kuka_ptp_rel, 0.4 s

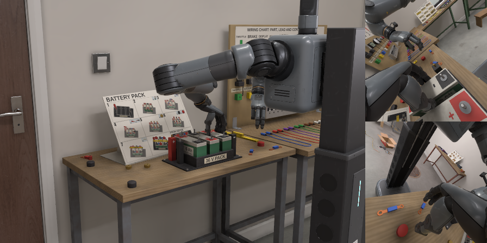R joints 17 69 -26 119 106 -87 -83, 398 -237 115, 1 1 -100, -55 83 0, 60, tips 17 7 124, 27 83 125, 6 84 125, -13 40 67. L joints 58 55 -72 117 90 -48 -32, 454 8 109, 1 -1 -100, 12 99 -1, 49, tips 16 -13 124, 27 -80 125, 6 -78 125, -16 -81 121. Torso joints 697. Base. Camera -695 1298 538, 71 -67 -22, -69 -72 0

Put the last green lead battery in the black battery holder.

R: PTP_REL {A1 2.35, A2 -0.94, A3 -7.25, A4 0.55, A5 -4.28, A6 -13.27, A7 -23.20}
R: GRIP(32.3)
R: SET_thumb({thumb_x 0.0, thumb_y 11.5, thumb_z 0.0})
R: SET_index({index_x -1.2, index_y -8.8, index_z 0.1})
R: SET_middle({middle_x 0.0, middle_y -9.3, middle_z 0.1})
L: PTP_REL {A1 0.26, A2 0.23, A3 0.32, A4 0.41, A5 0.24, A6 -0.33, A7 0.34}
L: GRIP(68.3)
L: SET_thumb({thumb_x 1.0, thumb_y -0.2, thumb_z 0.1})
L: SET_index({index_x 0.2, index_y -5.4, index_z -1.1})
L: SET_middle({middle_x 0.0, middle_y -7.2, middle_z -1.0})
L: SET_ring({ring_x 0.8, ring_y 1.5, ring_z 0.1})
